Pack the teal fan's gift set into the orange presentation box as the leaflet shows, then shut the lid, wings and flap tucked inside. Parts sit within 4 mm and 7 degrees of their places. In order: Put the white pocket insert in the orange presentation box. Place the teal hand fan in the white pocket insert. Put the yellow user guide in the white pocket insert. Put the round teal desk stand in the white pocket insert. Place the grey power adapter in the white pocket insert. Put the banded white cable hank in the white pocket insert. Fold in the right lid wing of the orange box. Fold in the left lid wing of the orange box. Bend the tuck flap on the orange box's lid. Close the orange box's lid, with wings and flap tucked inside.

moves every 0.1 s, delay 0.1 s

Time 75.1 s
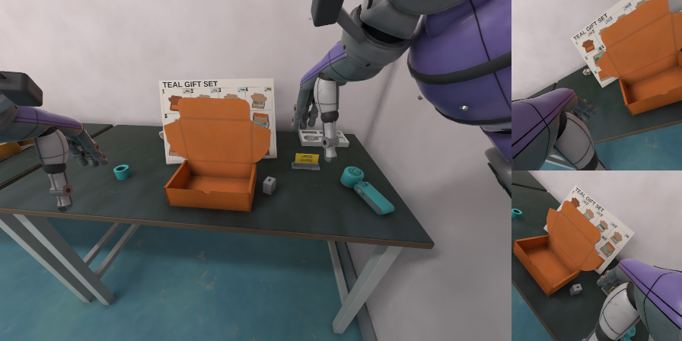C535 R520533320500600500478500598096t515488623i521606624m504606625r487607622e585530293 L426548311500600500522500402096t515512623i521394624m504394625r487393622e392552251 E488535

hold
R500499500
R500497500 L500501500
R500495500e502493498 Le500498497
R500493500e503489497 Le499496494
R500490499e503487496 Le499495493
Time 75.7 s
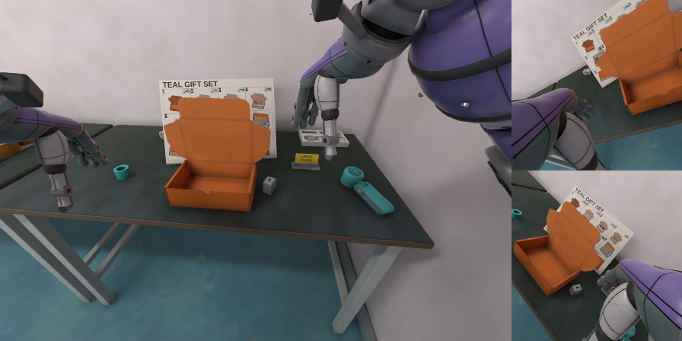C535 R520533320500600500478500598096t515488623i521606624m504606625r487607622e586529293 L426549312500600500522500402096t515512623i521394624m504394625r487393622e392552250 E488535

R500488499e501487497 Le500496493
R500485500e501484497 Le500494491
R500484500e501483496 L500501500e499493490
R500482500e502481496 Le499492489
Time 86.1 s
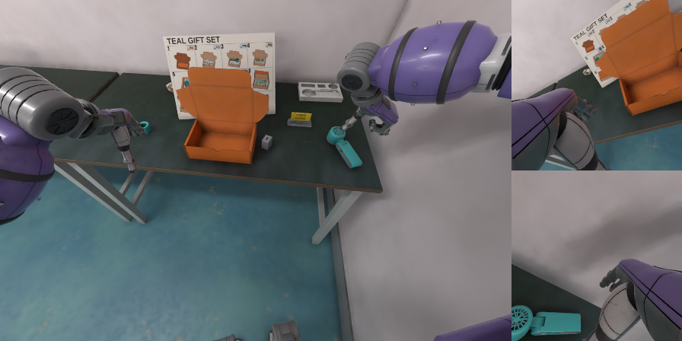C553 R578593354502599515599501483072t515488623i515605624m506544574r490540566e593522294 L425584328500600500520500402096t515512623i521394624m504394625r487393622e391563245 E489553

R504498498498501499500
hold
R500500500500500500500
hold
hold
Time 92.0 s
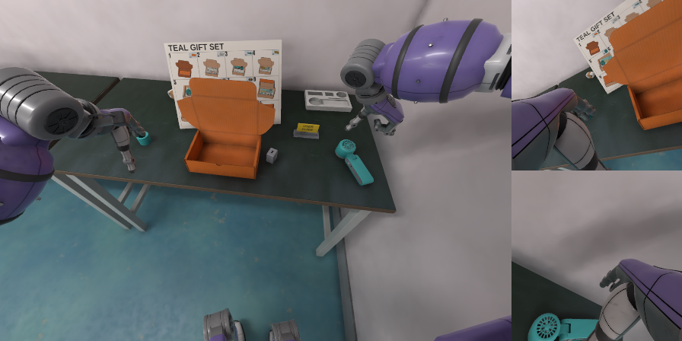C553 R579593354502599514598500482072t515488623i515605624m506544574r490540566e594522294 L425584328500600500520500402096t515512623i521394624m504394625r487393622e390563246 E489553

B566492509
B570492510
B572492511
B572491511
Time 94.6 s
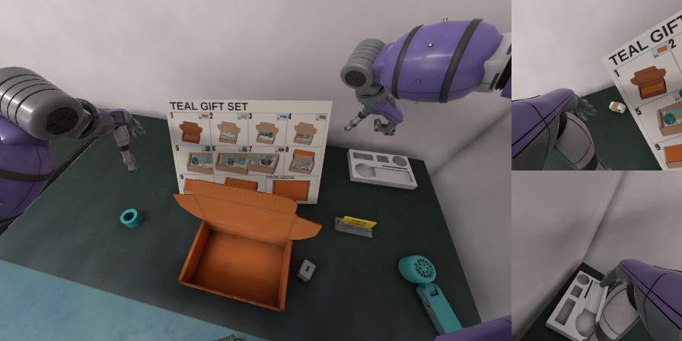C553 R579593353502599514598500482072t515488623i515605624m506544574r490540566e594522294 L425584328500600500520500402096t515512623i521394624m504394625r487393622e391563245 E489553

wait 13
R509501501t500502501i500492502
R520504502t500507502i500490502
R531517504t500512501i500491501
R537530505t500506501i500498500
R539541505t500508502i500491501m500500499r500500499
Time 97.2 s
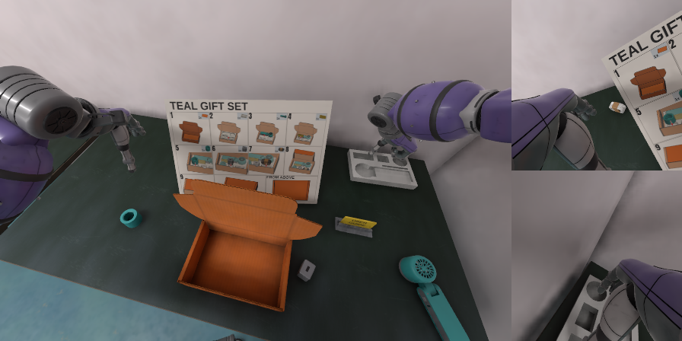C553 R609624357502599514598500482045t515504626i515585626m506543574r490540565e594536292 L425584328500600500520500402096t515512623i521394624m504394625r487393622e390563245 E489553

Rm500500501r500500501
R500501500
R500503500
R500505500
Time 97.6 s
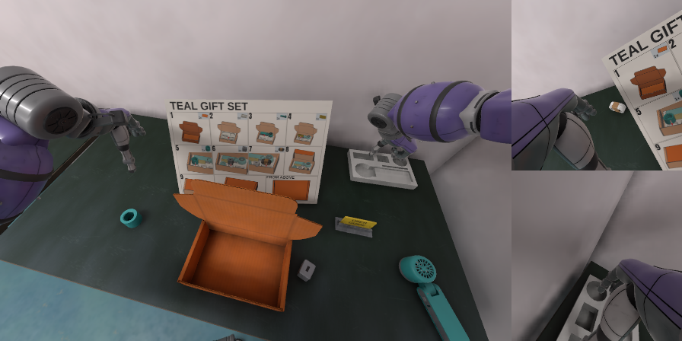C553 R609624357502599514598500482054t515500625i515594626m506543574r490540566e594536292 L425584328500600500520500402096t515512623i521394624m504394625r487393622e391563245 E489553

R500505501
R500505501
R499506501
R500506500
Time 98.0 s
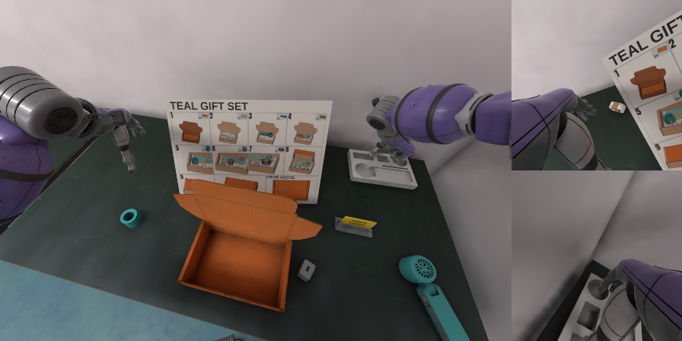C553 R609626357502599514598500482054t515500624i515594626m506543574r490540566e593538293 L425584328500600500520500402096t515512623i521394624m504394625r487393622e391563245 E489553

R500506500
R500506500
R500506500
R500506500
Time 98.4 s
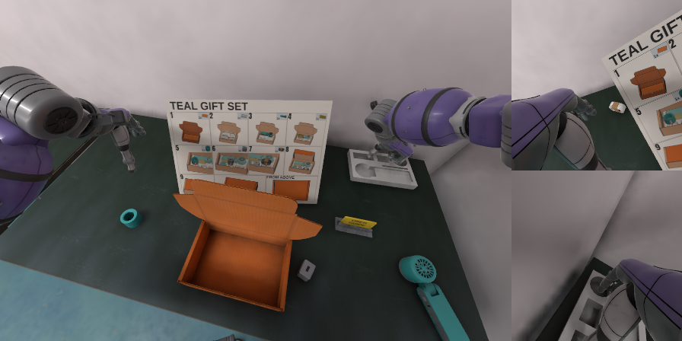C553 R609628357502599514598500482054t515500624i515594626m506543574r490540566e592540293 L425584328500600500520500402096t515512623i521394624m504394625r487393622e391563245 E489553

R500506500
R500506500
hold
hold
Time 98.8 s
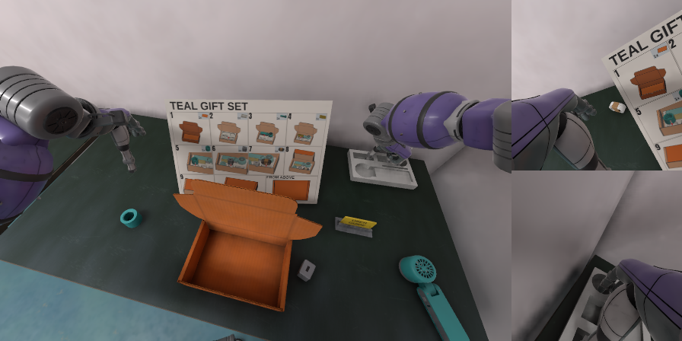C553 R609631357502599514598500482054t515500624i515594626m506543574r490540566e591541293 L425584328500600500520500402096t515512623i521394624m504394625r487393622e391563245 E489553

hold
Rt500505500i500496500
Rt500511500i500490500
Rt500512500i500489500
Rt500510500i500490500
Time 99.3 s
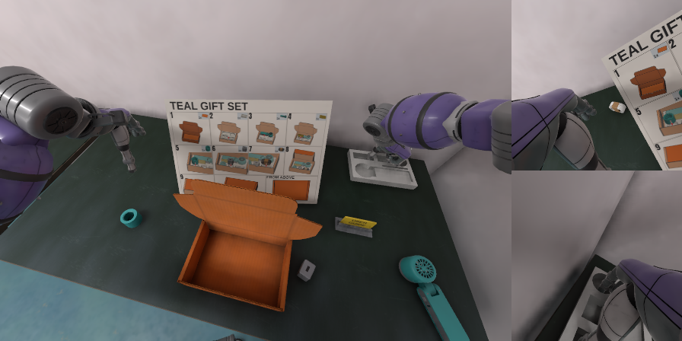C553 R609631357502599514598500482041t515508625i515586626m506543574r490540566e591541293 L425584328500600500520500402096t515512623i521394624m504394625r487393622e391563245 E489553

Rt500504500i500497500
Rt501512499i501489499m500500497r500500497
Rt501520498i502480498
Rt501520498m500500497r500500497
Rt501523497i502477497m500500497r500500497
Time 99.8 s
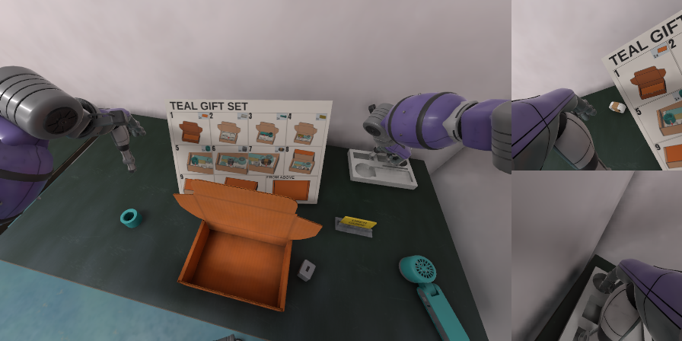C553 R609631357502599514598500482038t515510624i516584625m506543571r490540563e591541293 L425584328500600500520500402096t515512623i521394624m504394625r487393622e391563245 E489553

Rm500500497
Rm500500497r500500497
Rm500500497r500501497
R500496500
R500488500m500500497r500501497
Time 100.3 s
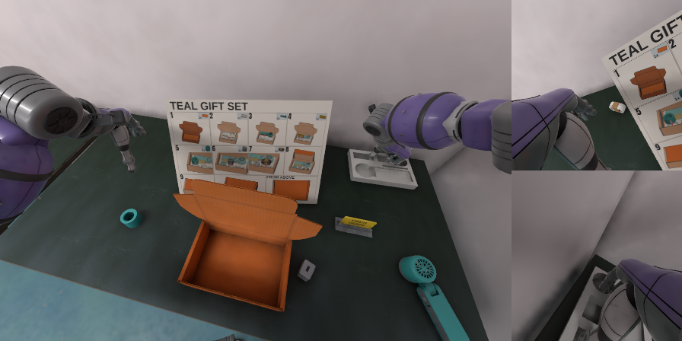C553 R609631357502599514598500482038t515511624i516584625m506544567r490541559e591541293 L425584328500600500520500402096t515512623i521394624m504394625r487393622e391563245 E489553

R497481497
R493479492m500500497r500501498
R487474487e515480491
R479467483e515477491
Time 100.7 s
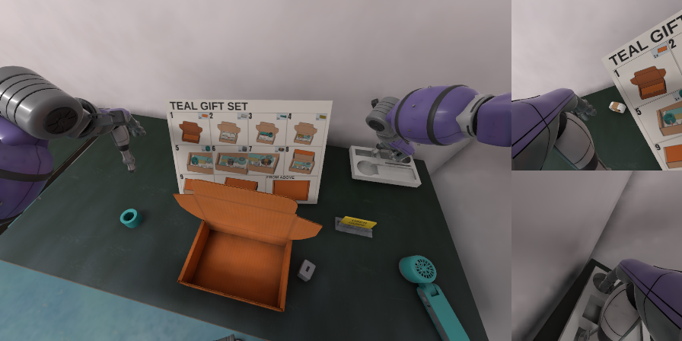C553 R607623355503599514598500482038t515511624i516584625m506544564r490542556e597535290 L425584328500600500520500402096t515512623i521394624m504394625r487393622e391563245 E489553

R474462487m500501499r500501499
R473463498
R474472507
R477487509
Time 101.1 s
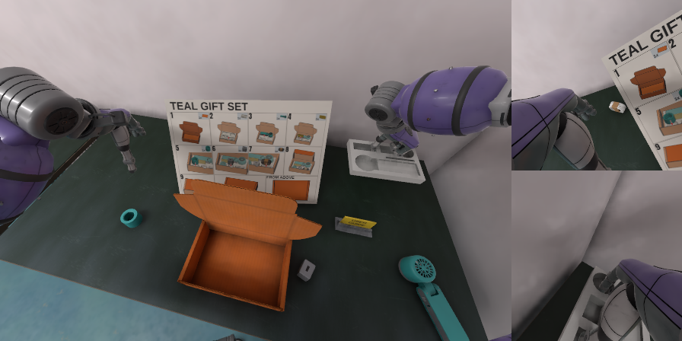C553 R597608352503599515598500482039t515511624i516584625m506544563r490543555e599528289 L425584328500600500520500402096t515512623i521394624m504394625r487393622e390563245 E489553

R484500505
hold
hold
hold
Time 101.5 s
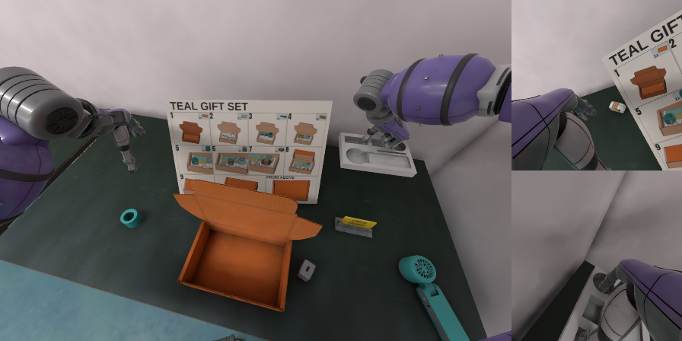C553 R592607354503599514598500482039t515511624i516584625m506544563r490543555e596528291 L425584328500600500520500402096t515512623i521394624m504394625r487393622e391563245 E489553

hold
B498502497
B492508489
B483516478
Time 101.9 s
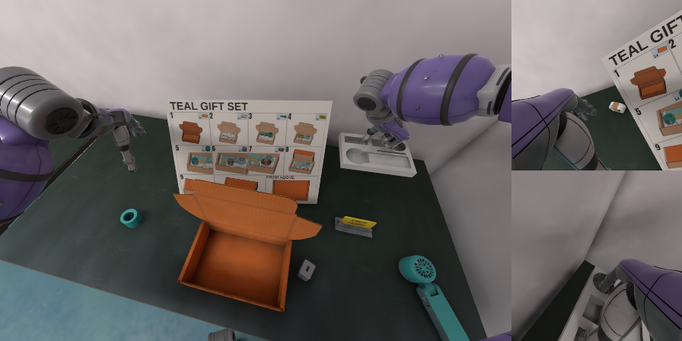C554 R592608353502599514598500482039t515511624i516584625m506544563r490543555e596528290 L425584328500600500520500402096t515512623i521394624m504394625r487393622e390563245 E489553

B475524468
Rt503523497 B469531460
B466534456
B466535455
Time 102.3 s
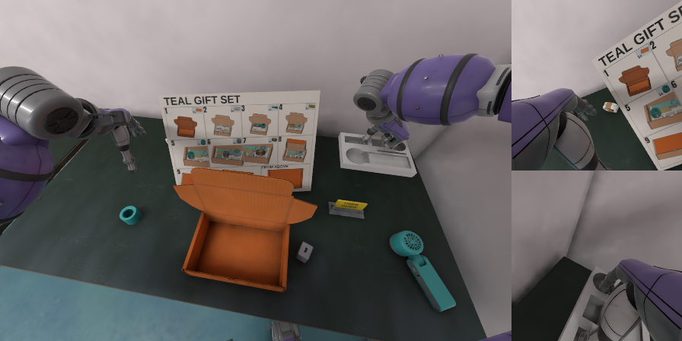C553 R592608354502599514598500482039t516511625i516584625m506544563r490543555e596528287 L425584328500600500520500402096t515512623i521394624m504394625r487393622e390563245 E489553

B469531459
B474526465
B482517476
B491509487
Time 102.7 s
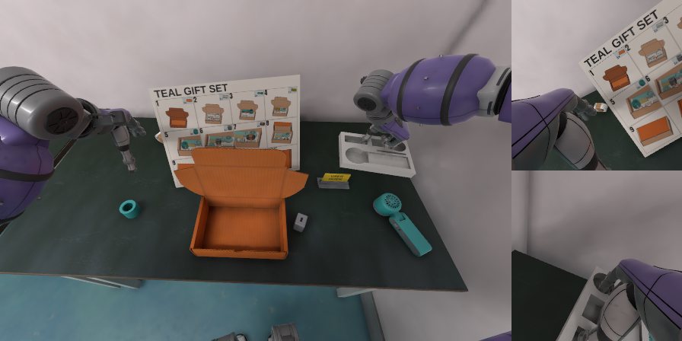C553 R592607354502599514598500482039t517511625i516584625m506544563r490543555e597528291 L425584328500600500520500402096t515512623i521394624m504394625r487393622e391563246 E489553

hold
hold
hold
hold
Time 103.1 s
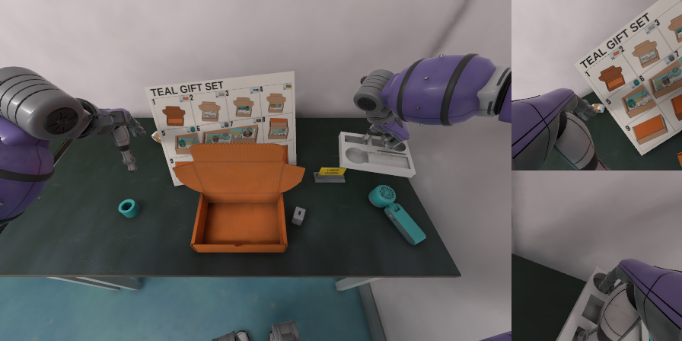C553 R592608354502599514598500482039t517511625i516584625m506544563r490543555e596528291 L425584328500600500520500402096t515512623i521394624m504394625r487393622e390563245 E489553

hold
Rt500523497
hold
hold
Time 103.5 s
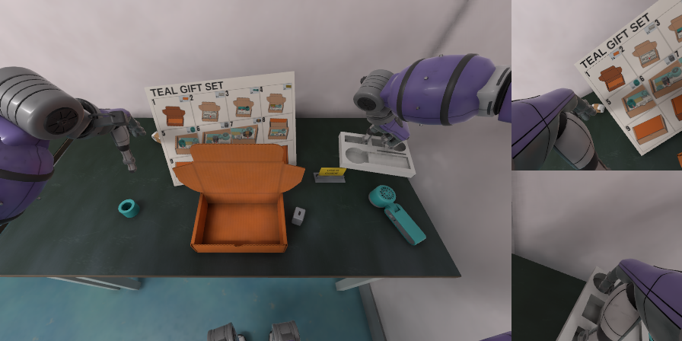C553 R592607354502599514598500482039t516511625i516584625m506544563r490543555e596528291 L425584328500600500520500402096t515512623i521394624m504394625r487393622e391563245 E489553

R503498491500494500500
R506496480500488500500
R509494470499482500500
R510493465499478500500
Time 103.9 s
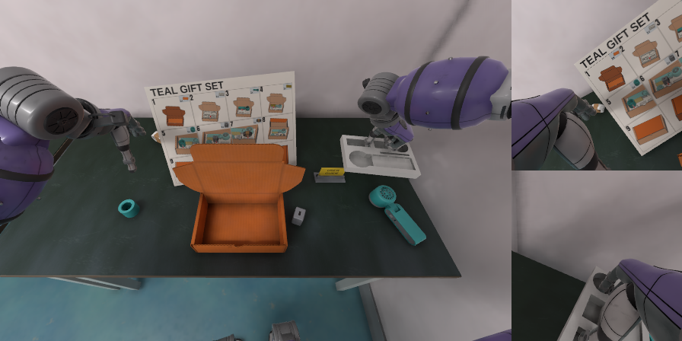C553 R593606348501599514600500493039t516511625i516584625m506544563r490543555e604527284 L425584328500600500520500402096t515512623i521394624m504394625r487393622e391563245 E489553

R510493463499476500500
R508494463500475500500
R506495466499476500500
R505495467499476500500
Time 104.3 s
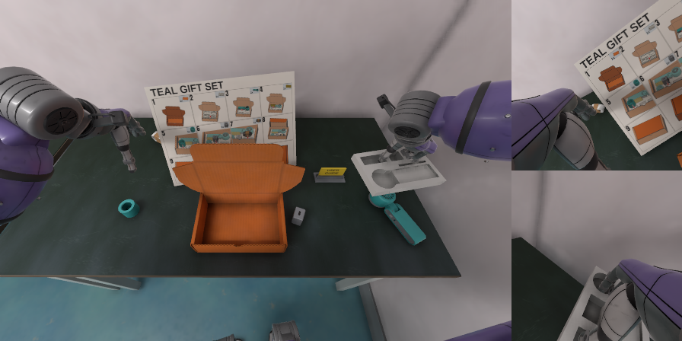C553 R597604334497599513596499527039t516511625i516584625m506544563r490543555e617527263 L425584328500600500520500402096t515512623i521394624m504394625r487393622e390563245 E489553

R503496470499476500500
R502497471500475500500
R500497473500475500500e509506445
R499497473499476500500
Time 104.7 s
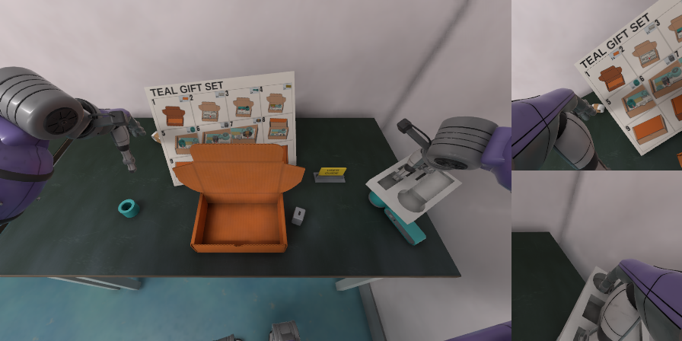C553 R598602321494599510581499559039t516511625i516584625m506544563r490543555e623529241 L425584328500600500520500402096t515512623i521394624m504394625r487393622e391563245 E489553

R497498475499476500500
R497499477499476500500
R495499478500475500500
R493500479500475500500
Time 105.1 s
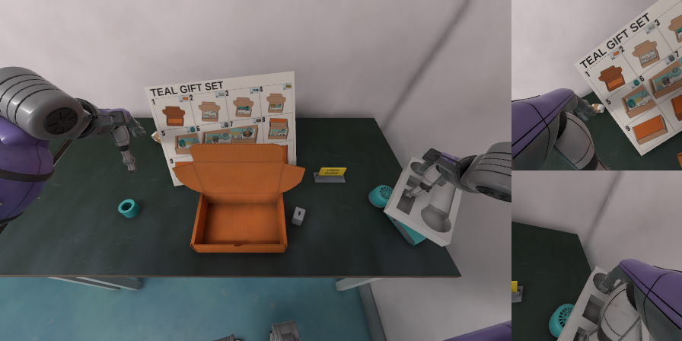C553 R596601311491599506556500583039t516511625i516584625m506544563r490543555e623528223 L425584328500600500520500402096t515512623i521394624m504394625r487393622e391563245 E489553

R492500481500476500500e496492471
R491500482500476500500e496489476
R489501483500475500500e496487484
R487502484500476500500
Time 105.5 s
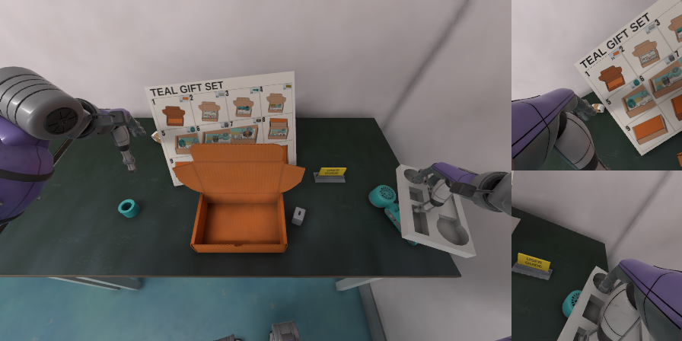C553 R593601303490599503524499597039t516511625i516584625m506544563r490543555e621524214 L425584328500600500520500402096t515512623i521394624m504394625r487393622e390563245 E489553

R486502486500476499500
R485502487499476499500
R483502488499475500500
R481502488500475500500
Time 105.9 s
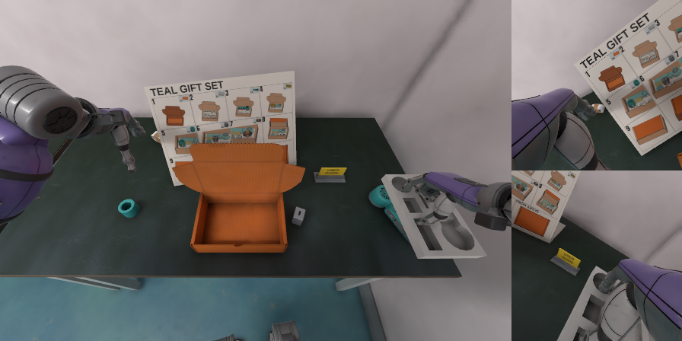C553 R587602297491600499489500599039t516511625i516584625m506544563r490543555e621514215 L425584328500600500520500402096t515512623i521394624m504394625r487393622e390563245 E489553

R480503489500476500500
R479503490500476500500e500476528
R477504491500475500500e499478534
R476503492500475499500e498485532
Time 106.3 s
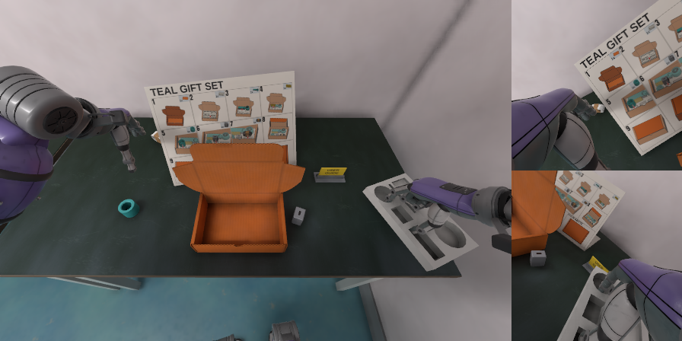C553 R578603292492600497456499590039t516511625i516584625m506544563r490543555e621505226 L425584328500600500520500402096t515512623i521394624m504394625r487393622e391563245 E489553

R475504493500475499500
R473503493500474500500
R471503493501474501500
R470503494501474500500
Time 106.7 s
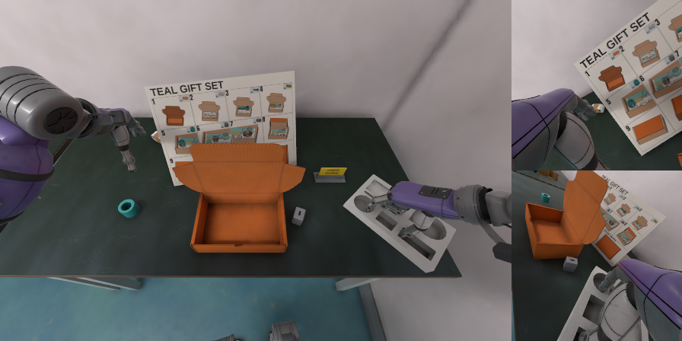C553 R568604289494600494427500569039t516511625i516584625m506544563r490543555e622508233 L425584328500600500520500402096t515512623i521394624m504394625r487393622e391563245 E489553

R470503495500476500500
R469503496500476500500
R467503497500476500500t502523497i501478497
R465503497501475500500
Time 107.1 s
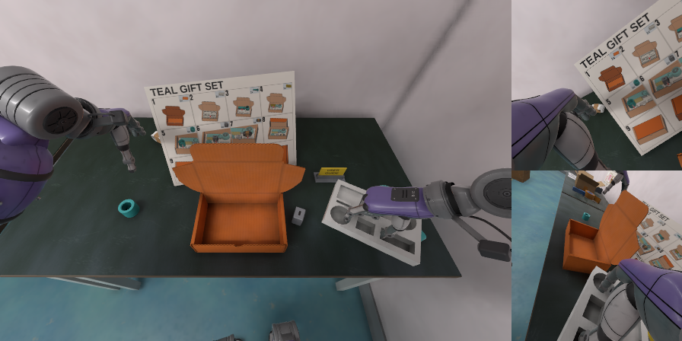C553 R556605287496600493408499540039t516511625i516584625m506544563r490543555e623517241 L425584328500600500520500402096t515512623i521394624m504394625r487393622e391563245 E489553

R464503497501475500500
R462503498501477500500
R452503498500482500500
R443503498500488500500
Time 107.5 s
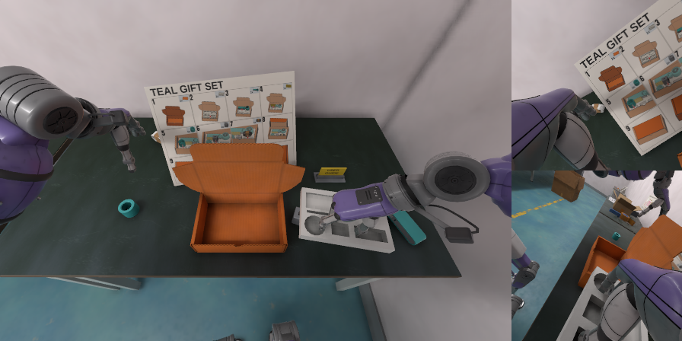C553 R540607286499600494400499507039t516510625i515584625m506544563r490543555e620531256 L425584328500600500520500402096t515512623i521394624m504394625r487393622e390563245 E489553

R437503499500494500500
R434502499e465543548
R434501499
R434500500
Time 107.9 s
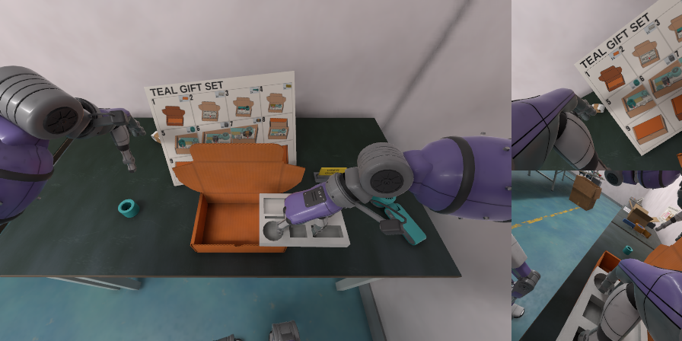C553 R514608286500600493400500499039t516510625i515584625m506544563r490543555e606549275 L425584328500600500520500402096t515512623i521394624m504394625r487393622e391563245 E489553

R437500500
R441499500
R456499499
R469499499
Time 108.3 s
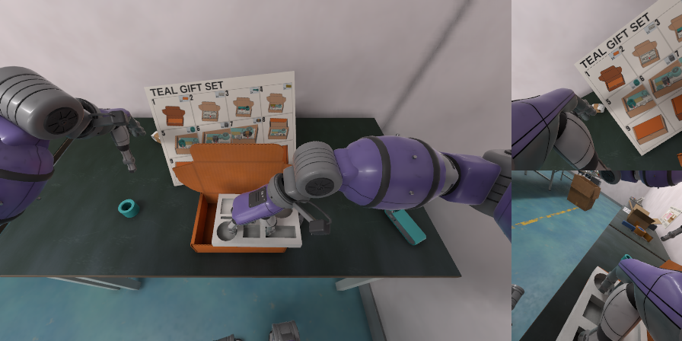C553 R489608286500600493400500499039t516510625i515584625m506544563r490543555e586561288 L425584328500600500520500402096t515512623i521394624m504394625r487393622e391563245 E489553

R485499500
hold
hold
Rt500523496
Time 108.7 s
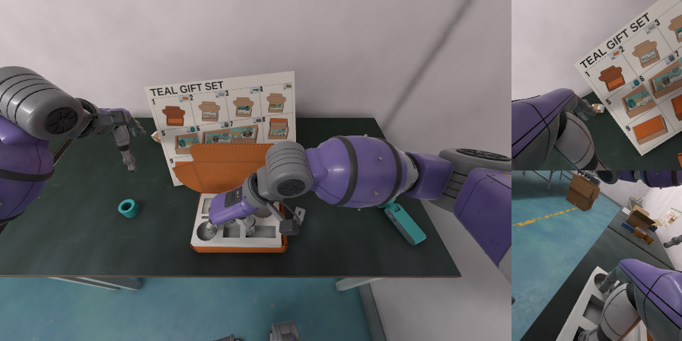C553 R484608286499600493400499499039t516510625i515584625m506544563r490543555e582563290 L425584328500600500520500402096t515512623i521394624m504394625r487393622e391563245 E489553

R500501500
R500506504502499500500
R500511509503499500500
R501514512503499500500
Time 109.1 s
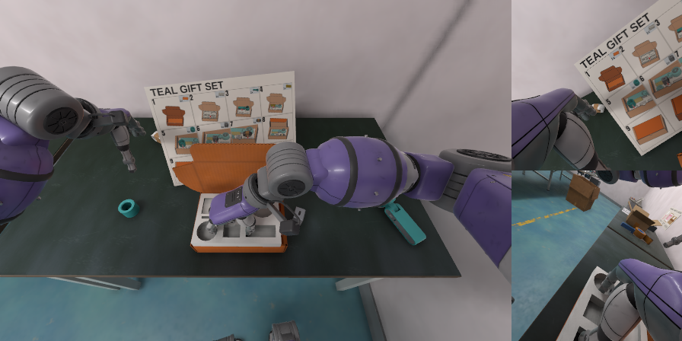C553 R484609287499600495400499498038t516511624i515584625m506544563r490543555e582563289 L425584328500600500520500402096t515512623i521394624m504394625r487393622e391563245 E489553

R501516512503499500500
R500521508
R500525503501500500500
R500528501e498508495
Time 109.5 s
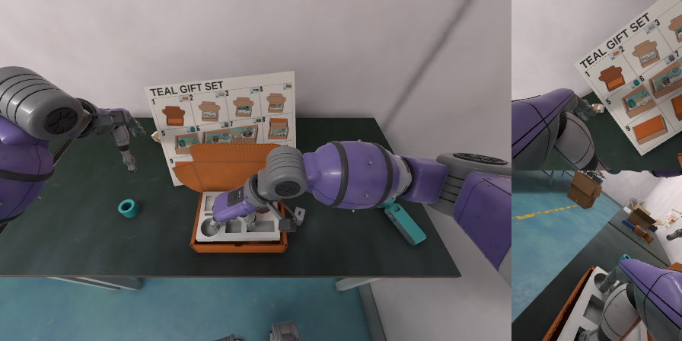C553 R484617291499600498400499497038t515511624i515584625m506544563r490543555e582566288 L425584328500600500520500402096t515512623i521394624m504394625r487393622e391563245 E489553

R500528500e497507496
R500522500501500500500
R500517500
R500513500
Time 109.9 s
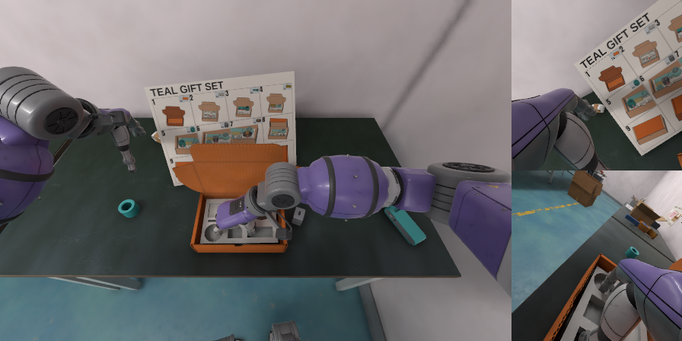C553 R484627291500600499400500497038t515511624i515584625m506544563r490543555e581569286 L425584328500600500520500402096t515512623i521394624m504394625r487393622e391563245 E489553

R500510500
R500506500
hold
hold
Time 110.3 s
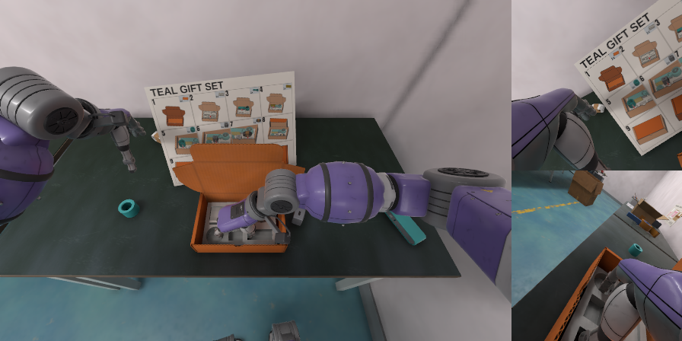C553 R484630291499600499400499497039t515511624i515584625m506544563r490543555e580570286 L425584328500600500520500402096t515512623i521394624m504394625r487393622e390563245 E489553

R500500500
hold
R501500501500501500500
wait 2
R501500500500501500500
hold
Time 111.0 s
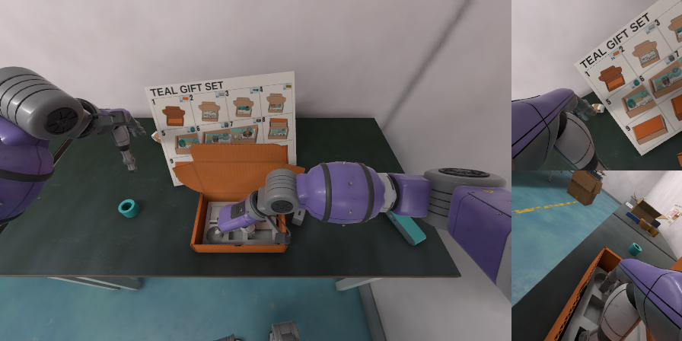C553 R484630292499600499400499498038t515511624i515584625m506544563r490543555e581570285 L425584328500600500520500402096t515512623i521394624m504394625r487393622e391563245 E489553

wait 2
Rt500511499i501488499
Rt499500500i500499500
Rt500499500i500501500
Rt500499500i500502500
Rt500499500i500502500
Rt500498500i500502500
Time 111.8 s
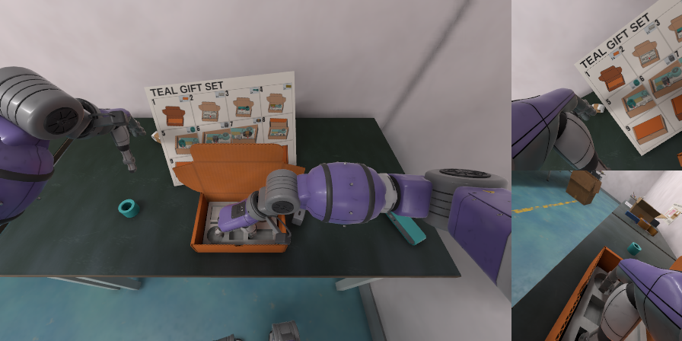C553 R484630292500600499400499499043t515508624i515587625m506544563r490543555e581570285 L425584328500600500520500402096t515512623i521394624m504394625r487393622e391563245 E489553

Rt500491500i500507500m500499504r500498504
Rt500493500i500506500m500500506r500497506
Ri500503500m500500506r500498508
Rm500500506
Rm500500505r500500504
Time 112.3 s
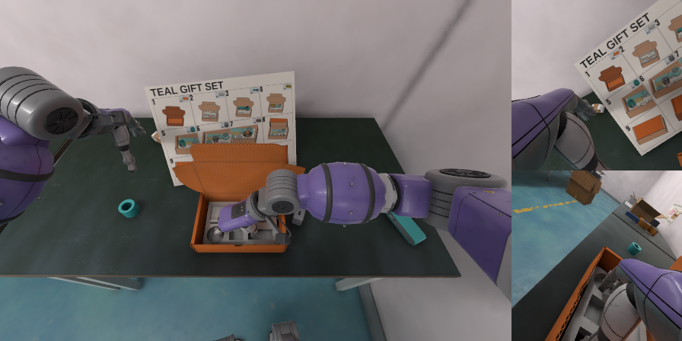C553 R484630292499600499400499499052t515501624i515592625m506544570r490540563e581570285 L425584328500600500520500402096t515512623i521394624m504394625r487393622e391563245 E489553

Rm500500504r500500503
R500496500
R500489500
R500479500m500500501
